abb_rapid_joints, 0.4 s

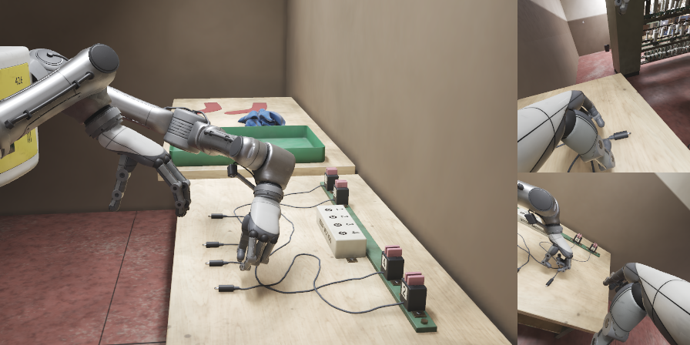R joints 54 72 -32 129 -116 92 -118, 510 -236 249, 0 0 -100, 100 0 0, 104, tips 9 -10 133, 25 112 135, 7 113 135, -11 113 131. L joints 62 24 -55 76 92 -66 -12, 642 -54 56, -37 -9 -92, -32 95 4, 13, tips 16 -30 122, 18 -71 124, 7 -47 80, -11 -43 71. Torso joints 690. Base. Camera 832 -1175 599, -13 95 -29, 99 13 0
T_ROB_R: MoveAbsJ [54.4,71.6,-32.1,129.0,-115.6,91.6,-118.2], vmax, fine, tool0;
T_ROB_R: g_MoveTo 103.7;
T_ROB_R: Set_thumb [8.8,-9.9,133.1];
T_ROB_R: Set_index [24.9,112.2,134.9];
T_ROB_R: Set_middle [6.5,112.7,135.4];
T_ROB_R: Set_ring [-11.4,113.1,131.4];
T_ROB_L: MoveAbsJ [62.3,23.8,-55.3,75.9,92.3,-66.3,-11.9], vmax, fine, tool0;
T_ROB_L: g_MoveTo 13.2;
T_ROB_L: Set_thumb [16.3,-29.7,122.1];
T_ROB_L: Set_index [17.7,-71.3,123.7];
T_ROB_L: Set_middle [6.5,-46.9,80.2];
T_ROB_L: Set_ring [-10.7,-43.3,70.9];
Set_torso [690.2];
Set_base [0.0,0.0,0.0];

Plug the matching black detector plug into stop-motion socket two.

T_ROB_R: MoveAbsJ [54.4,71.5,-32.1,129.0,-115.6,91.6,-118.1], vmax, fine, tool0;
T_ROB_L: MoveAbsJ [63.6,17.7,-53.2,61.5,99.1,-72.5,-29.8], vmax, fine, tool0;
T_ROB_L: g_MoveTo 13.7;
T_ROB_L: Set_thumb [16.0,-30.2,122.1];
T_ROB_L: Set_index [17.2,-71.4,123.6];
T_ROB_L: Set_middle [6.5,-46.8,80.4];
T_ROB_L: Set_ring [-10.7,-43.3,70.8];
Set_base [0.0,0.1,0.0];
